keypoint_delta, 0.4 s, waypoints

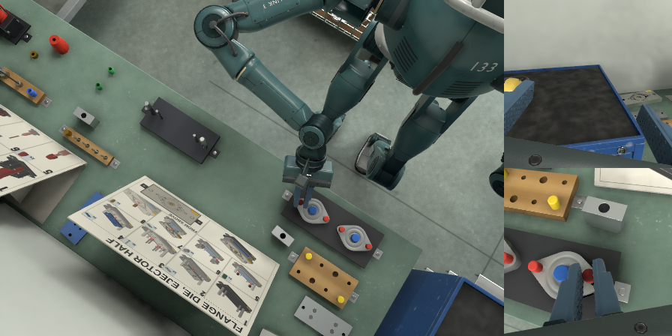R 117 1034 108, -8 76 -64, -99 1 13, 12. L 599 785 -62, -65 7 -75, -72 25 65, 110. Base. Camera 1902, 0 98 18, 100 0 0

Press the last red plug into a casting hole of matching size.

R500501504488500503512500499 L500500500 B500500500
